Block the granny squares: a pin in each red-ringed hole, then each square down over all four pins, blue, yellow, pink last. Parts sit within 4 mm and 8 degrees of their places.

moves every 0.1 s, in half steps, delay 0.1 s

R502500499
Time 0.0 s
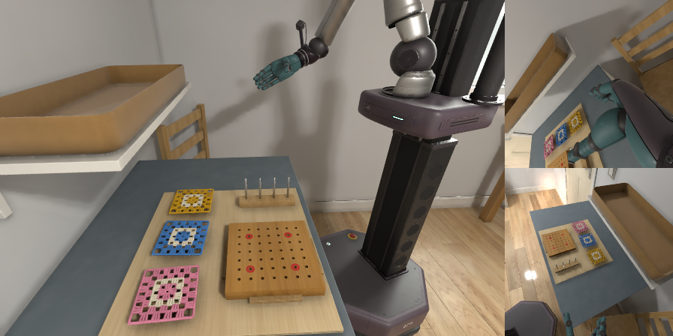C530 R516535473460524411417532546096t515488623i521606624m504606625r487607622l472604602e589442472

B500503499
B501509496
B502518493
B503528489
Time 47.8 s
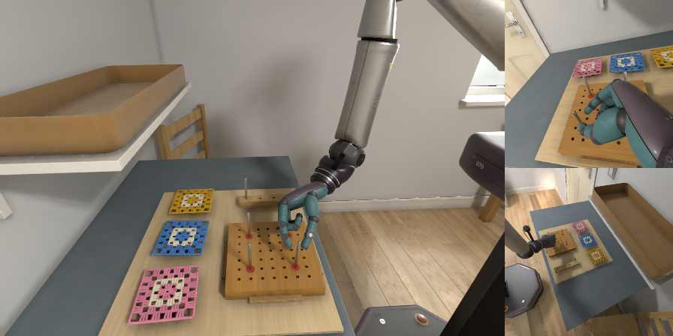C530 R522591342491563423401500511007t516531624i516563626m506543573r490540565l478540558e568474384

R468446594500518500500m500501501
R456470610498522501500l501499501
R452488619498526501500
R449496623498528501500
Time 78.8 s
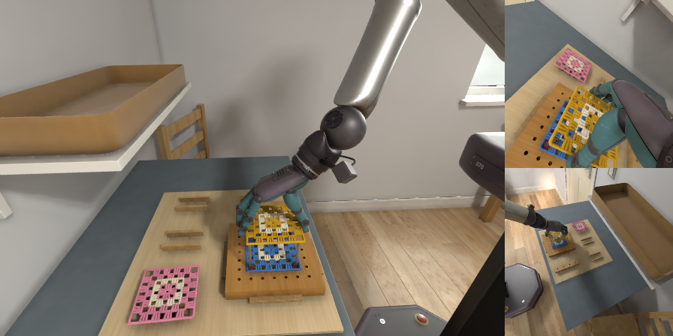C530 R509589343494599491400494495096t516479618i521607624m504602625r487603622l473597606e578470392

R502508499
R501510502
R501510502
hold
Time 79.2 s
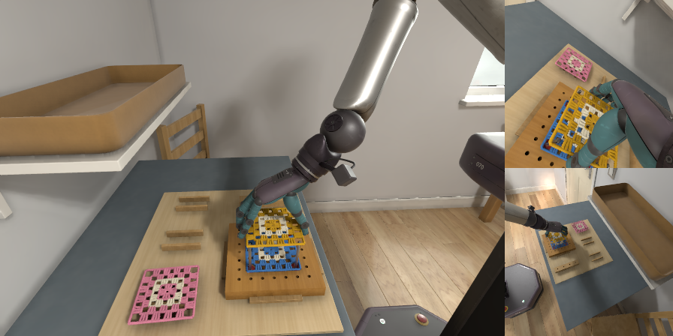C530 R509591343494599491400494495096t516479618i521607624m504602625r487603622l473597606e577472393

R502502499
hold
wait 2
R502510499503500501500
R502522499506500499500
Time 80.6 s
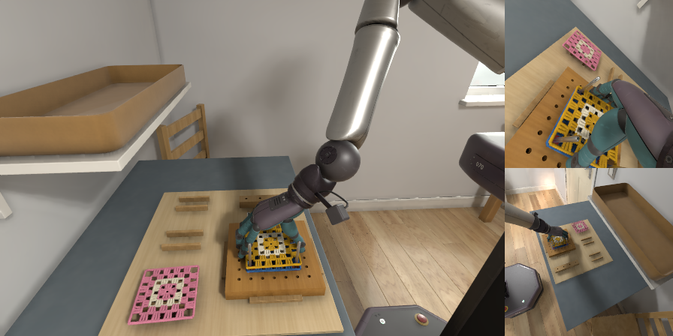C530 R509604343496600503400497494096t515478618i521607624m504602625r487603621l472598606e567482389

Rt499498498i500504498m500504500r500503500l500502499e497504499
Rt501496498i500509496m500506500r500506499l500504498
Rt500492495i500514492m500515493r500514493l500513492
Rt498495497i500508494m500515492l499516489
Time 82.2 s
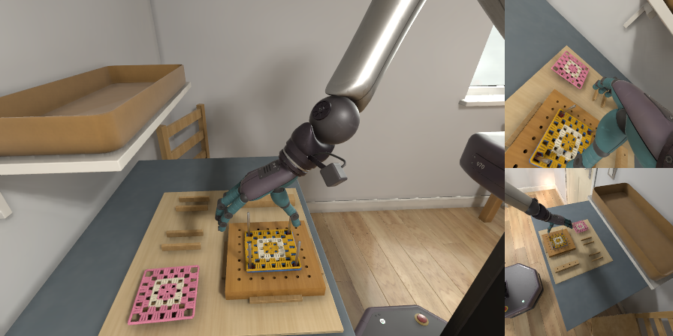C530 R497582336497600503400497493096t515475616i521618616m504619617r487619615l472615594e571461368

R387496436500498500500e445526400
R387496436500498500500e445542424
R387502437
R392518442500498500500
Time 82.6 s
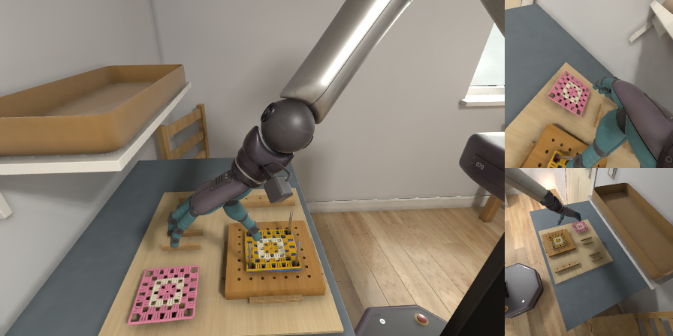C530 R477582325497600504400498491096t515475616i521618616m504619617r487619615l472615594e562468355

R406540453
R425566471
R449574486
R470568496
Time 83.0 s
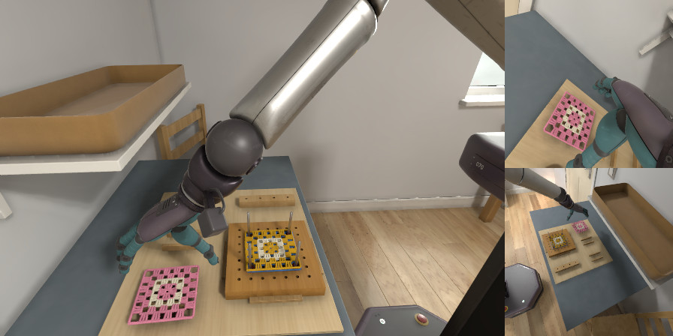C530 R463590319498600504400498490096t515475616i521618616m504619617r487619615l472615594e552484354

R485548500
hold
hold
R501500502
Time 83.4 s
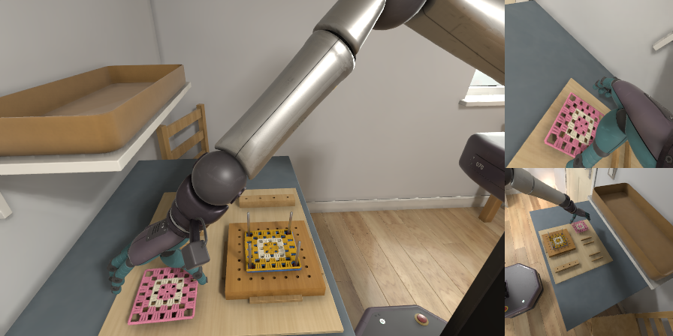C530 R460598319497600504400498490096t515475616i521618616m504619617r487619615l472615594e549489353

hold
hold
R501514502
R502530504
R501548506498498501500
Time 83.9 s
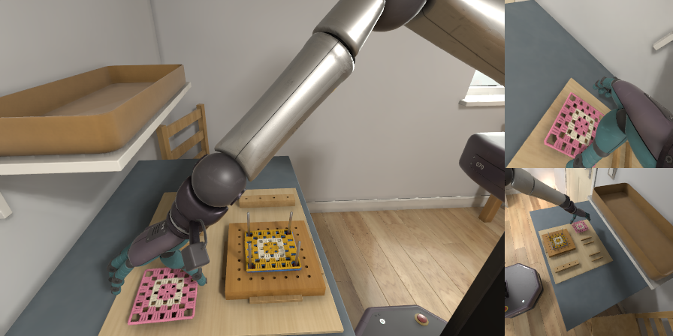C530 R460599319497600504400498491096t515475616i521618616m504619617r487619615l472615594e549491352

R501556506e485536476
R501550506e487532477
R502536504e491524480
R501520502e494518492
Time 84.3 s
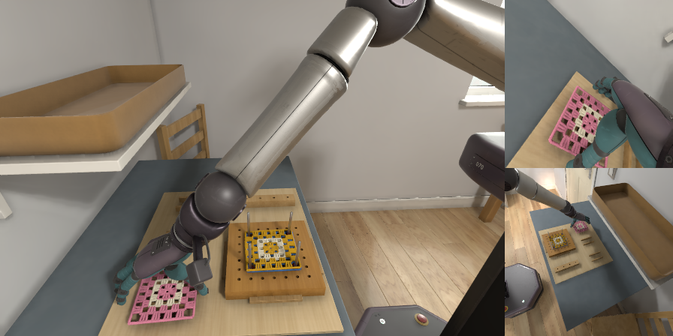C530 R460609319497600503401497490096t515475616i521618616m504619617r487619615l472615594e547496349

Re496512495
Re500504500
R503498501t500502501i500495503m500495503r500494504l500495504
Rt500505503
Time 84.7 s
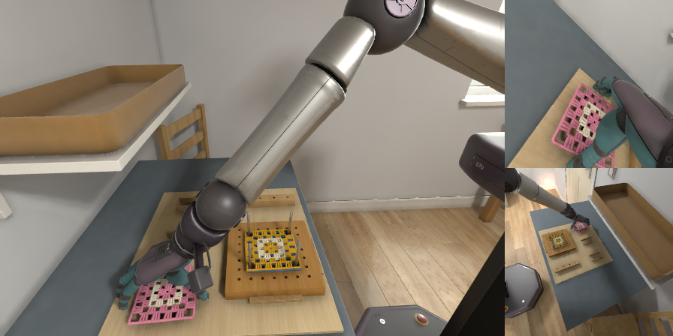C530 R459610319497600503401497490096t515475616i521618617m504619618r487619615l472615594e546496348

Ri500495503m500495503r500493504l500495504
Ri500496503m500496503r500493503l500495503
Rt500502501i500496503m500496503r500494503l500496503
Rt500502501i500495503m500496503r500495502l500496503
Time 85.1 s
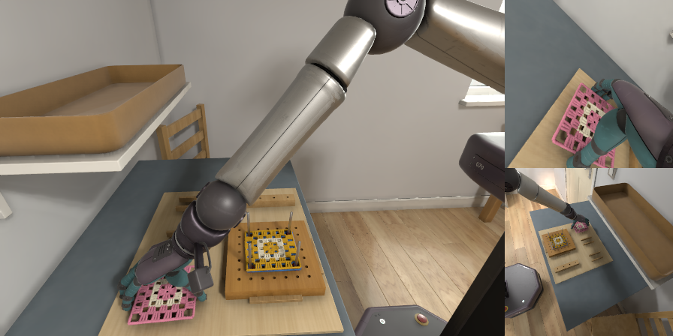C530 R460610319497600503401497490096t515480619i521612621m504612622r487610620l472608600e546496348

Rt500502501i500493503m500495502r500496501l500496503
Rt500502502i500498501m500495502r500496500l500495503
Rt500499500m500495501
Rm500496501r500500501l500498501
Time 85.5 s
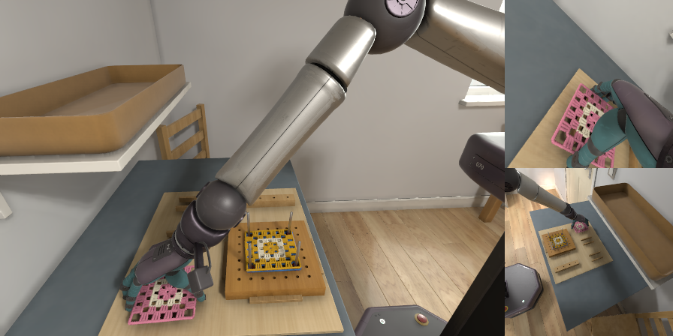C530 R459610319497600503401497490096t515480619i521609623m504606625r487605621l472603603e547496348

Rm500494500r500500501
hold
Rt500507502i500497501m500501500l500499501
Rt500510504i500495502m500501501
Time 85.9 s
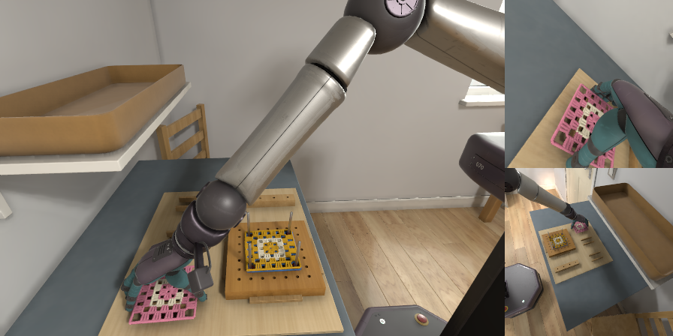C530 R460610319497600503401497490096t515481620i521609623m504604625r487606622l472601604e546496348

Rt500509503m500500501
Rt499506502m500497500
hold
hold
R501484502
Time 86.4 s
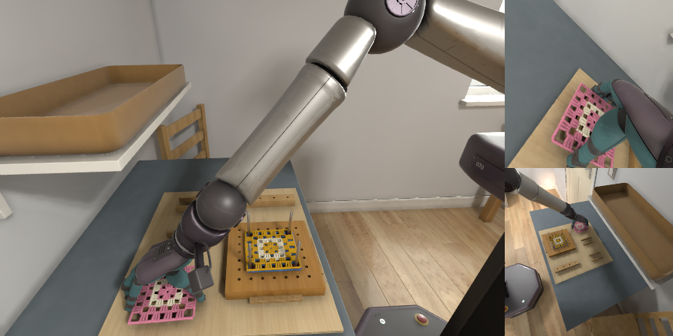C530 R460610319497600503401497490096t515483620i521610622m504605625r487607622l473599605e547496348

R501464502
R501438502
R505418502501500502500
R511400504
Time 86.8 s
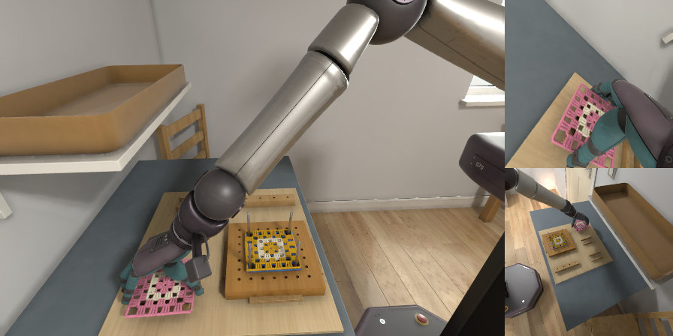C530 R460601320497600503401497490096t515483621i521610622m504605625r487607621l473599605e549491351

R519390509
R548406522500502500500
R578432535
R603464547
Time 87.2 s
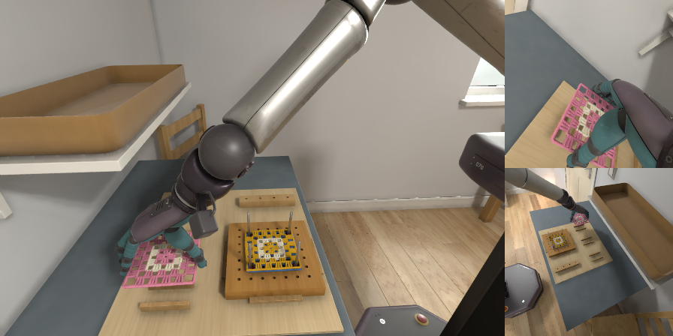C530 R466585323496600503401496491096t515483621i521610622m504605625r487607621l473599605e556476355

R613484554499504498500
R618498556e551438525
R620504555499504498500
R620504555
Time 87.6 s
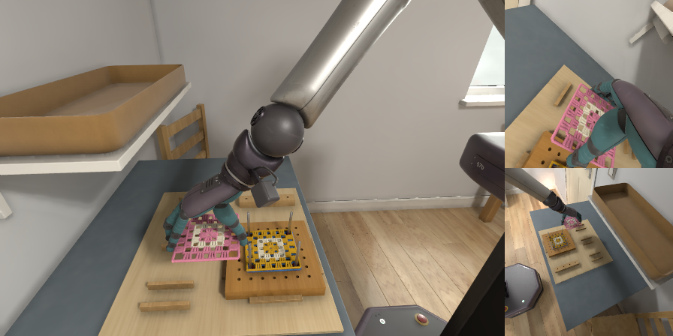C530 R488584333497600503400497493096t515483621i521610622m504605625r487607621l473599605e565464359

R617502554500504500500
R610502548
R597504543500502500500e545492574
R572514531
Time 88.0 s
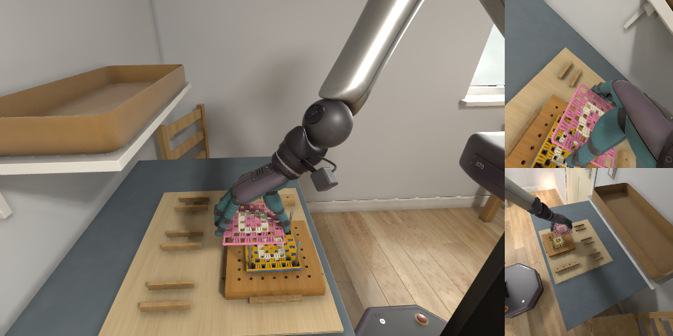C530 R504584340496600504400496494096t515483621i521610622m504605625r487607621l473599605e574461374

R545524521
R522522510
hold
hold
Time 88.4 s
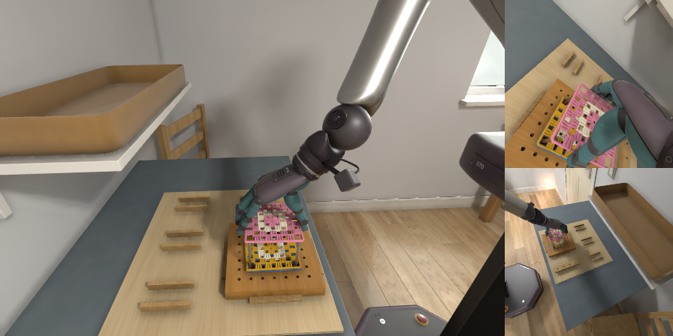C530 R510588343496600503400497494096t515483621i521610622m504605625r487607621l473599605e575464380

hold
R503504501496500500500
R503510501491500500500
R503512501
R503512501
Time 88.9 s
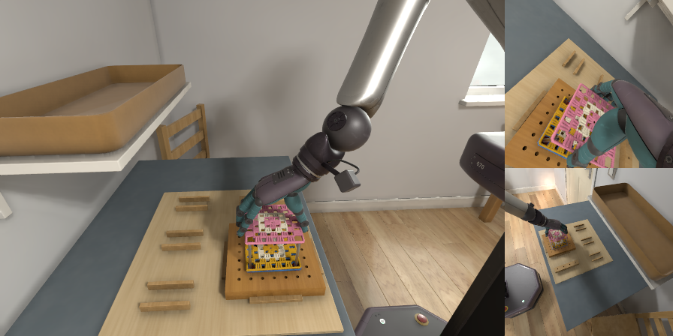C530 R510589343497600500400497495096t515483621i521610622m504605625r487607621l473599605e575466383

R502512499
R503512501
hold
hold
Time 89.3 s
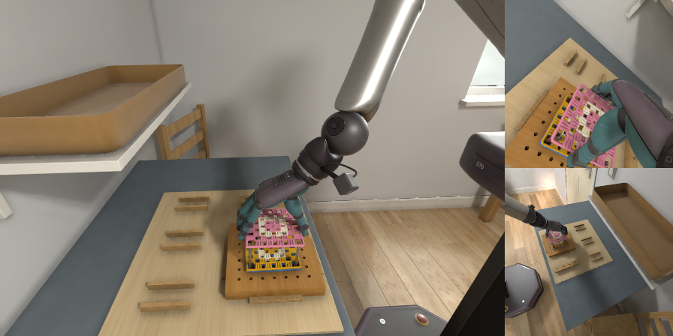C530 R510591343497600499400497494096t515483621i521610622m504605625r487607621l473599605e574468384

hold
R502510499
R502522499502498499500
R500538500
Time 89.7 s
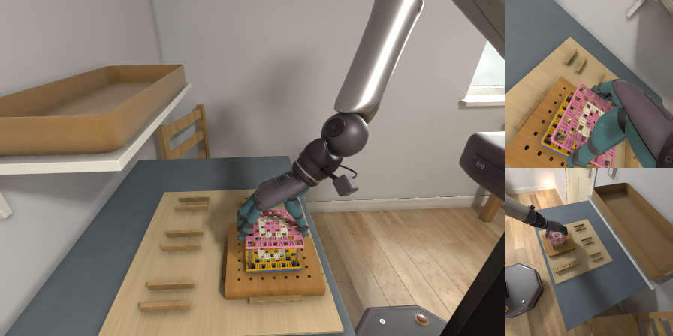C530 R510593343497600500400497494096t515483621i521610622m504605625r487607621l473599605e573469385

R498546501504498500500
R498550501504500500500
R500546500504500500500e474548510
R500536500
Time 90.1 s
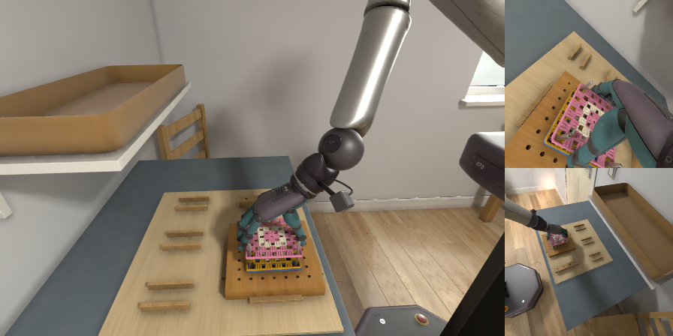C530 R510600343497600502400497494096t515483621i521610622m504605625r487607621l473599605e568477386

R501524502503500501500t499503501i500495502m500498501
R501512502t500501500i500498500m500499500r500499500
R501508502t500499499i500501499m500501500r500501500
Rt500497498i500503498m500502499r500504498l500503499
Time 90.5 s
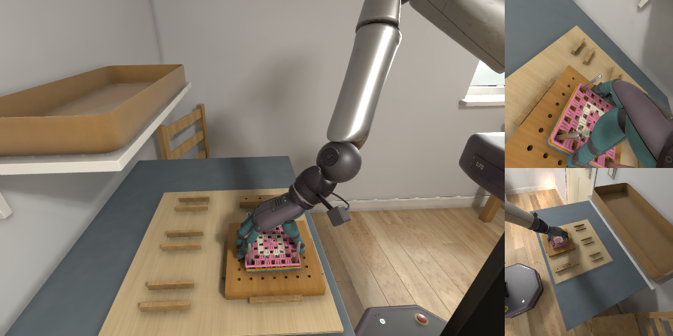C530 R510604343497600503400497494096t515482620i521610622m504606625r487607621l473599605e567480387

Rt499495497i500506497m500504498r500505497l500504498
R502500499t501491494i500508494m500510493r500508495l500515490
Rt498496497i500506496m500512493r500509494
R502498499t500499499i500503498m500508496
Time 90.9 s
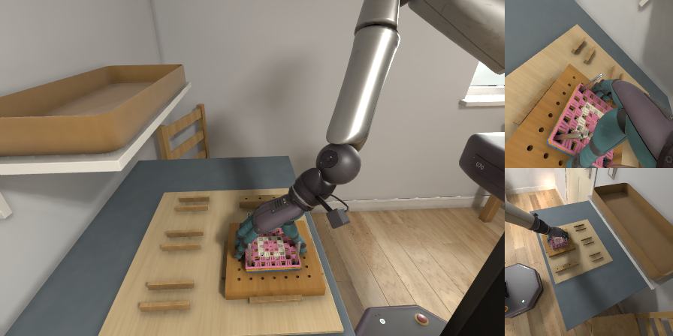C530 R509605343497600503400497494096t516474616i521617618m504613620r487614617l473609599e566481387

Rt500502501l499504496
Ri500499500
R502496499
R502480499
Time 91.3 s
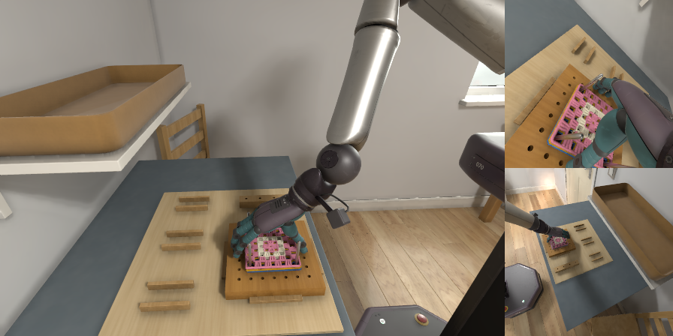C530 R509605343497600503400497494096t515476616i521618617m504619618r487619614l472613596e566481387

R502456499
R503426501
R503402501e550404461
R506388508494502501500
